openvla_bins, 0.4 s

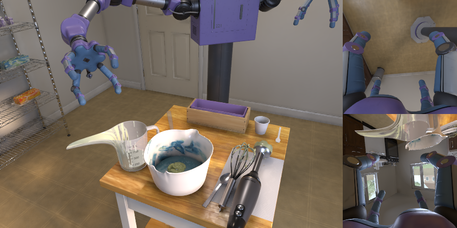R -234 -99 818, 46 75 -47, 69 -64 -35, 150, tips 0 -85 179, 85 0 179, 0 85 179, -85 0 179. L 721 -468 1286, 4 86 51, -98 14 -16, 195, tips 0 110 179, 110 0 179, 0 -110 179, -110 0 179. Camera 626, -4 -86 -51

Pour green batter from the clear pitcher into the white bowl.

115 147 127 92 174 141 196 128 128 128 128 128 128 128 128 128 128 128 128 128 128 128 128 128 128 255 128 128 128 128 128 128 128 128 128 128 128 128
